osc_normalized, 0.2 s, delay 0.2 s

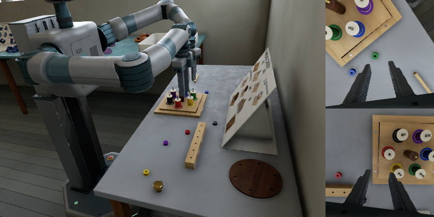R 557 63 125, 1 1 -100, 12 99 1, 42. L 522 319 85, 0 1 -100, -87 50 0, 41. Base. Camera 810 -837 583, -33 80 -50, 94 33 -10

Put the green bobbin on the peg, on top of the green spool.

[-0.030, -0.298, -0.035, 0.000, -0.002, 0.013, 0.34, -0.002, -0.002, -0.009, 0.000, 0.000, 0.000, 0.35, 0.000, 0.000, 0.000]
